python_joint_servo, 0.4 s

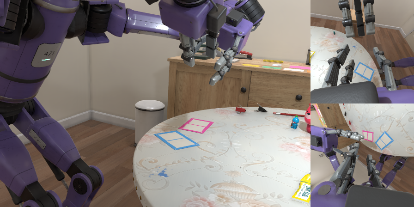R joints 118 74 -69 86 -38 77 -133, 619 -62 995, -22 72 -66, -26 -69 -67, 30. L joints 95 67 -43 93 132 -69 -34, 612 11 963, -16 -85 -50, -92 -4 38, 67. Torso joints 276. Camera 876 -670 1061, -48 83 -27, 86 51 3
right.servo_j([2.066, 1.294, -1.212, 1.506, -0.668, 1.342, -2.317])
right.gripper.move(0.030)
left.servo_j([1.656, 1.168, -0.758, 1.620, 2.305, -1.204, -0.597])
left.gripper.move(0.067)
torso.move(0.276)

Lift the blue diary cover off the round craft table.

right.servo_j([2.095, 1.312, -1.267, 1.625, -0.812, 1.282, -2.167])
right.gripper.move(0.084)
left.servo_j([1.485, 1.329, -0.722, 1.800, 2.359, -1.027, -0.423])
left.gripper.move(0.028)
